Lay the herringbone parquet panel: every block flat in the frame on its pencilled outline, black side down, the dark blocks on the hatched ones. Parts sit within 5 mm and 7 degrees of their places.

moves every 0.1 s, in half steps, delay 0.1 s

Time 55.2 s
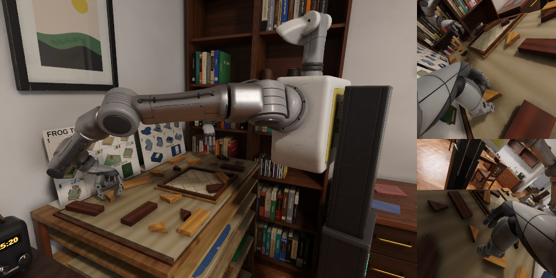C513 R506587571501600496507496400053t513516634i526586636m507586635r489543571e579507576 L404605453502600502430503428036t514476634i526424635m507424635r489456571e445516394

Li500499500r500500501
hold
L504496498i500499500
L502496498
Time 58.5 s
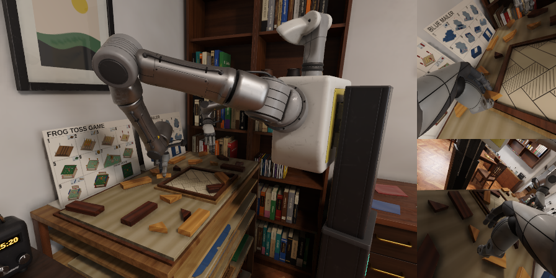C513 R506587571501600496507496400053t513516634i526586636m507586635r489543571e578508576 L456592484499600504538504408020t516467634i526433636m507431635r489454560e448484391

L621504546498418500500t501488497
L625504546498416500500t501488497
L627500544498432502500t501488497e541540689
L629500540498462502500t501488497e554534663
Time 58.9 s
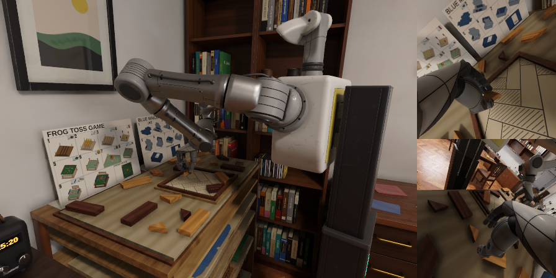C513 R506588571501600496507496400053t513516634i526586636m507586635r489543571e578507576 L484592495498600502587503450020t516467634i526433636m507431635r489454560e451496430

L629500536498484502500t501487497e562534639
L628500530t501487497e566530623
L628500526t501488497e570530611
L628500522t501488496e581526605
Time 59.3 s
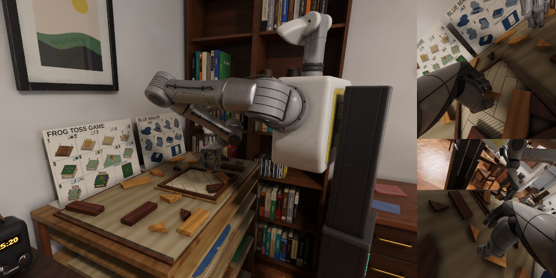C513 R506587571501600496507496400053t513516634i526586636m507586635r489543571e578508576 L508592501497600501590504456020t516467634i526433636m507431635r489454560e461501451

L614500516t501488496e581510591
L588500513t501488496e565506565
L554498507t501488497
L520500498t501488497i499507498
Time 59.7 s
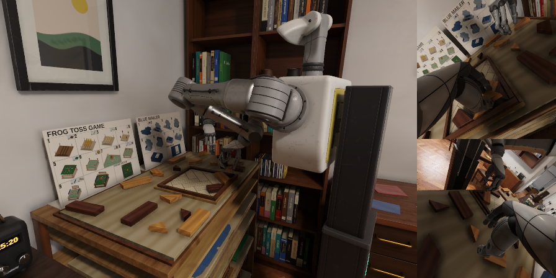C513 R507588571500600496507496400053t513516634i526586636m507586635r489543571e578508576 L531592505496600501590504456020t516467634i526433636m507431635r489454560e479505473

L502498496t501488497
Lt501488497
Lt501488497
Lt501488497
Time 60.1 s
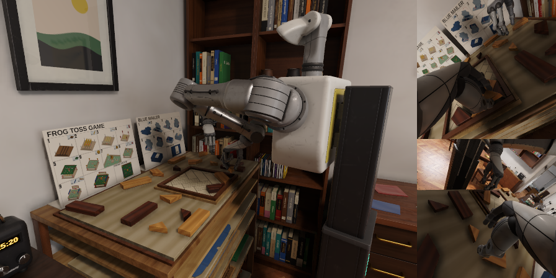C513 R506587571501600496507496400053t513516634i526586636m507586635r489543571e578508576 L531592505497600501590503456020t516467634i526433636m507431635r489454560e480505473

Lt501488497
L500500496t501488497
Lt501488497
Lt501488497
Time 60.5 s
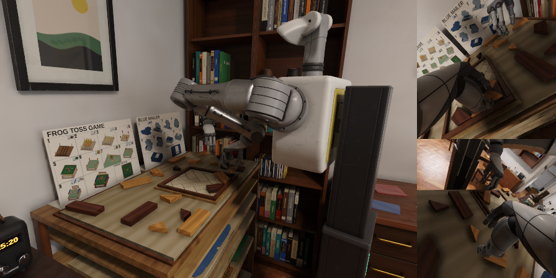C513 R506587571500600496507496400053t513516634i526586636m507586635r489543571e578508576 L531592505497600501590503456020t516467634i526433636m507431635r489454560e480505473

L500498496t501488497
Lt501488497
L500500496t501488497
L500508498t501488497
L500518498t501488497
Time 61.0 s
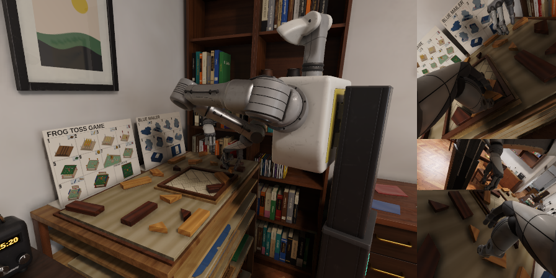C513 R506587571500600496507496400053t513516634i526586636m507586635r489543571e578508576 L531593505497600501590503456020t516467634i526433636m507431635r489454560e479506473

L500524498t501488497
L500522498t501488497
L498516498t501488497
L494506500t501488497
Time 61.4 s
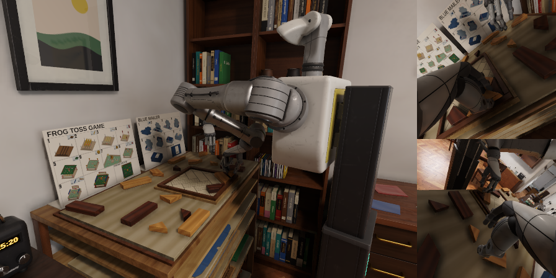C513 R506588571501600496507496400053t513516634i526586636m507586635r489543571e578508576 L531598505497600501590503456020t516467634i526433636m507431635r489454560e480510473

L492500502t501488497
L492500500t501488497
L494504500t501488497
L498508500t501488497
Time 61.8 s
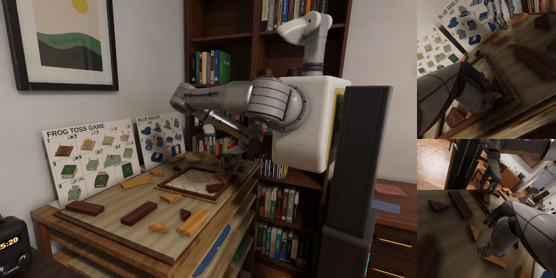C513 R506587571501600496507496400053t513516634i526586636m507586635r489543571e578508576 L529599506497600501590503456020t516467634i526433636m507431635r489454560e479510472

Lt501488496
Lt501488496
L500498496t501488497
Lt501488497i498508498
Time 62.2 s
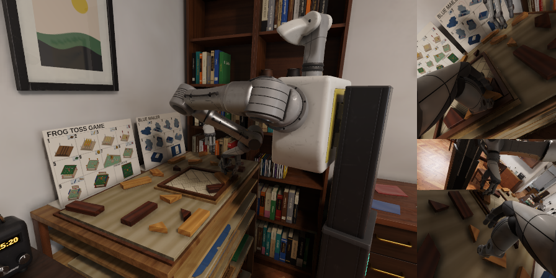C513 R506587571501600496507496400053t513516634i526586636m507586635r489543571e578508576 L529600506497600501590503456019t516467634i526433636m507431635r489454560e479511472

Lt501488497
Lt501487497
Lt501490497i499505498m500504498
Lt500497499i500502499m500501499
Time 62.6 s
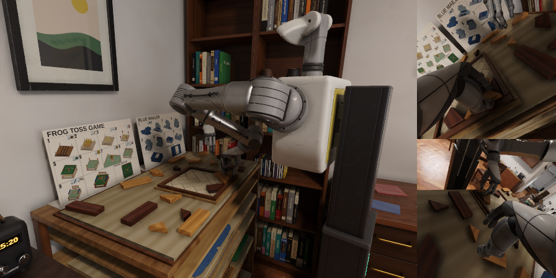C513 R506587571501600496507496400053t513516634i526586636m507586635r489543571e578508576 L529600506497600501590503456020t516468634i526433636m507431635r489454560e479511472

Lt500501500i500499500m500499500
hold
Li500499500m500499500
Lt500501500i500499500m500499500
Lt500503500i500497500m500497500
Lt499507499i499491499m500492500r500501503
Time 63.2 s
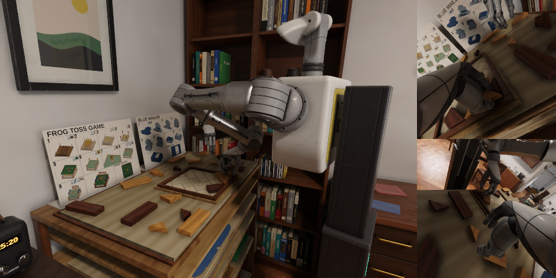C513 R506587571501600496507496400053t513516634i526586636m507586635r489543571e578508576 L529600506497600501590503456024t515470634i526431636m507429635r489454560e479511472

Lt499509499i500489499m500490500r500502506
Lt498510500i500488500m500489500r500503507
Lt498509500i500491500m500491500r500502507
Lm500496500r500501505
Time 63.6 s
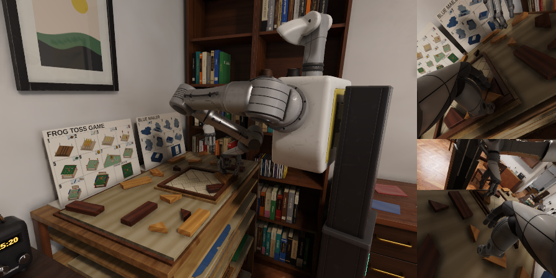C513 R506587571501600496507496400053t513516634i526586636m507586635r489543571e578508576 L529600506497600501590503456047t514480634i526418635m507417635r489456567e479511472

hold
hold
Lr500500501
L500488498
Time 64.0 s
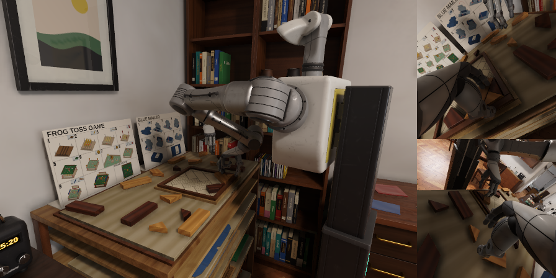C513 R506587571501600496507496400053t513516634i526586636m507586635r489543571e578508576 L529600506497600501590503456054t513484634i526415635m507414635r489457571e479511472

L500474498
L500464496
L498462496e492466494
L476474490e480468480
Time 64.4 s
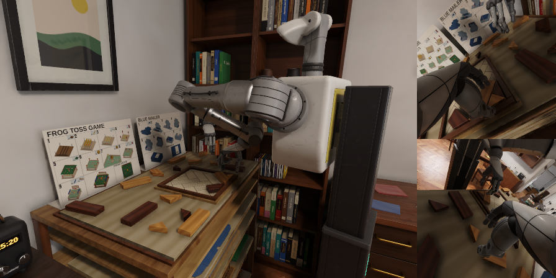C513 R506587571501600496507496400053t513516634i526586636m507586635r489543571e578508576 L529594506497600501590503456054t513484634i526415635m507414635r489457571e478508472

L450486485
L418494475
L394496469e427478413
L385500464e429474403
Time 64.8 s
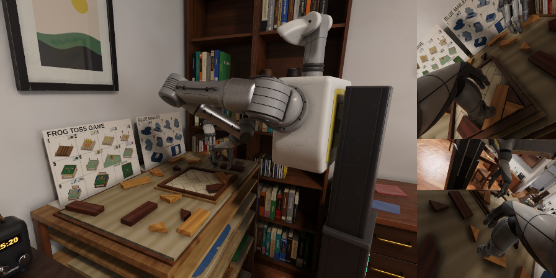C513 R506587571500600496507496400053t513516634i526586636m507586635r489543571e578508576 L515591503497600501590503456054t513484634i526415635m507414635r489457571e470502464

L385500462e435474397
L385498460e443478391
L387498460e451476391
L387498456e458480387
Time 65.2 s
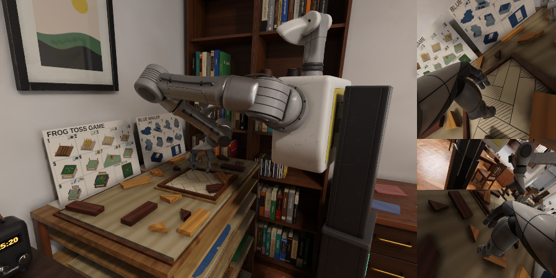C513 R506587571501600496507496400053t513516634i526586636m507586635r489543571e578507576 L487592494497600501590503456054t513484634i526415635m507414635r489457571e453495435

L389498451502502502500e464482382
L391498449502518502500e472480370
L393498447500536500500e480490350
L393498441500546500500e490504332
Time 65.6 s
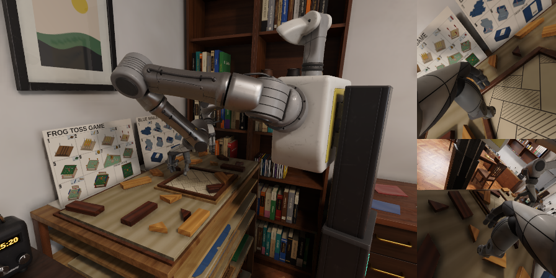C513 R506587571501600496507496400053t513516634i526586636m507586635r489543571e578507576 L466591485497600502585503448054t513484634i526415635m507414635r489457571e448491415

L395498437502550500500e504514332
L397498433502552500500
L399498433502552500500
L401498431502550500500
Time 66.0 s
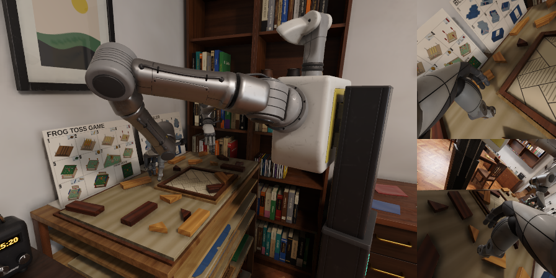C513 R506587571501600496507496400053t513516634i526586636m507586635r489543571e578508576 L440592470498600502556503417054t513484634i526415635m507414635r489457571e450491375

L403496431502550500500
L405496429500550500500
L407496425500550500500
L409496425502550500500e498506502
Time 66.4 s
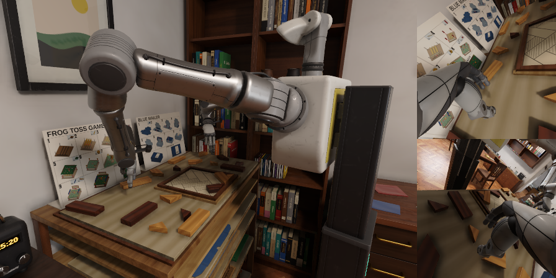C513 R506587571501600496507496400053t513516634i526586636m507586635r489543571e578508576 L419592454499600503521503402054t513484634i526415635m507414635r489457571e453487367

L411496423502548500500e492540498
L413498419498548498500e486560506
L419498421498546498500e480560526
L435500439500538500500e480556534
